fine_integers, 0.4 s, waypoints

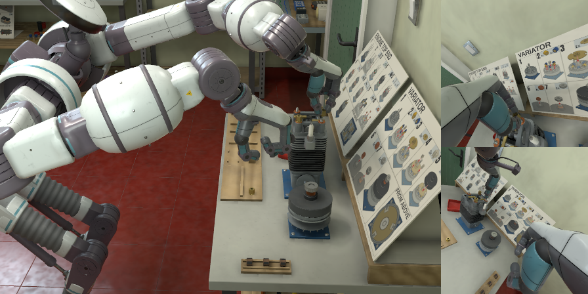R 719 -490 286, 0 0 -100, 94 34 0, 9, tips 24 37 133, 26 79 135, 9 54 93. L 882 -172 261, 5 3 -100, -82 -57 -5, 2, tips 21 -42 153, 25 -72 155, 9 -56 78. Base. Camera 686 -1513 896, -5 87 -49, 100 5 -1
71887,-48974,28631,18083,25677,-37,862,2404,3746,13302,2617,7883,13540,877,5415,9266,88153,-17236,26101,-27470,14271,-418,155,2149,-4206,15281,2455,-7205,15511,878,-5597,7830,0,0,0

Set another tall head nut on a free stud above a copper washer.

71841,-48978,28650,18082,25676,-36,900,2417,3755,13307,2576,7879,13528,877,5418,9232,88077,-17473,25376,-27465,14274,-422,0,2247,-5310,14975,2616,-6089,15163,879,-5598,7819,-4,1,-1
